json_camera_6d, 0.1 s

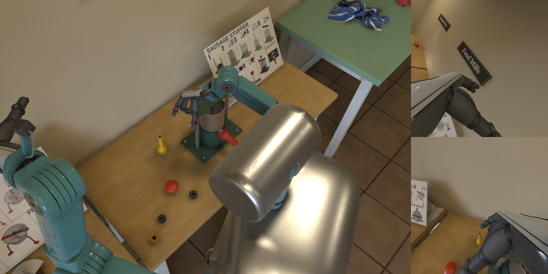R -75 -59 1235, -33 87 36, -65 -49 57, 66, tips 15 -8 124, 15 101 125, 6 44 74. L -374 -41 620, -28 -72 63, 94 -32 5, 96, tips 15 12 123, 21 -106 124, 4 -106 125. Base. Camera 2048, 0 -57 -82
{"right": {"position": [-0.075, -0.059, 1.235], "rotation": [-0.678, 0.046, -0.733, -0.655, -0.491, 0.575], "gripper": 0.066, "thumb": [0.015, -0.008, 0.124], "index": [0.015, 0.101, 0.125], "middle": [0.006, 0.044, 0.074]}, "left": {"position": [-0.374, -0.041, 0.620], "rotation": [-0.164, -0.613, -0.773, 0.945, -0.323, 0.055], "gripper": 0.096, "thumb": [0.015, 0.012, 0.123], "index": [0.021, -0.106, 0.124], "middle": [0.004, -0.106, 0.125]}, "base": [0.000, 0.000, 0.000]}

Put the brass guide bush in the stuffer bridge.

{"right": {"position": [-0.090, -0.006, 1.239], "rotation": [-0.650, 0.033, -0.759, -0.674, -0.485, 0.557], "gripper": 0.066, "thumb": [0.015, -0.008, 0.124], "index": [0.015, 0.101, 0.125], "middle": [0.006, 0.044, 0.074]}, "left": {"position": [-0.374, -0.041, 0.620], "rotation": [-0.164, -0.612, -0.773, 0.945, -0.322, 0.055], "gripper": 0.096, "thumb": [0.015, 0.012, 0.123], "index": [0.021, -0.106, 0.124], "middle": [0.004, -0.106, 0.125]}, "base": [0.000, 0.000, 0.000]}
